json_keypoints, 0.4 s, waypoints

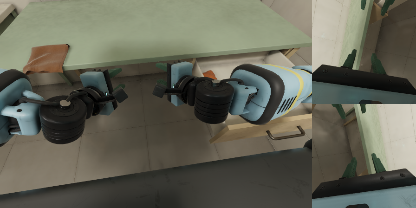R 518 -67 874, 84 37 -40, 43 0 90, 45. L 516 68 873, 83 -38 -41, -44 -1 -90, 45. Base. Head -8 58. Camera 216 -9 1179, 52 -7 -85, -14 -99 0
{"right": {"points": [417.2, -111.6, 921.8, 504.0, -66.9, 844.7, 531.8, -66.7, 903.7]}, "left": {"points": [415.9, 114.1, 921.3, 501.3, 68.1, 843.7, 529.8, 68.5, 901.7]}, "base": [0.0, 0.0, 0.000], "head": [-0.140, 1.014]}

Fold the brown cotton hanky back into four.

{"right": {"points": [417.2, -112.2, 921.8, 503.9, -67.4, 844.7, 531.7, -67.3, 903.6]}, "left": {"points": [415.9, 113.5, 921.4, 501.3, 67.6, 843.7, 529.8, 68.0, 901.8]}, "base": [0.0, 11.3, 0.000], "head": [-0.139, 1.012]}
